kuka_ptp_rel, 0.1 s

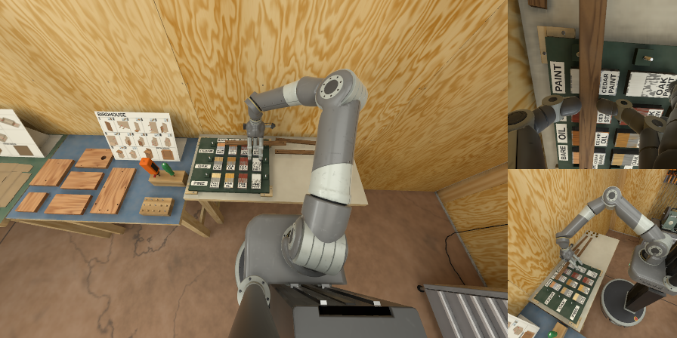R joints 16 59 45 91 -67 61 -148, 639 155 89, -1 0 -100, -100 1 1, 20, tips 0 -27 159, 30 114 165, 0 16 161, -30 115 165. Torso joints 866. Base. Camera 7 157 879, 50 1 -87, 1 -100 0

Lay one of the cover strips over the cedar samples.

PTP_REL {A1 -2.57, A2 0.89, A3 -0.31, A4 -2.38, A5 0.08, A6 1.05, A7 0.68}
GRIP(4.8)
